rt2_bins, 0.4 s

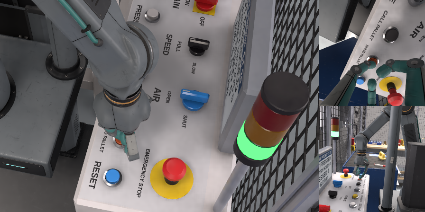R 135 328 975, 0 0 -100, 0 100 0, 11, tips 0 3 145, 16 10 108, -17 10 108. Camera 534 404 1781, -51 -2 -86, -18 98 8

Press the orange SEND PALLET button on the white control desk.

0 128 129 144 128 128 128 235 128 126 129 128 128 128 128 128 128
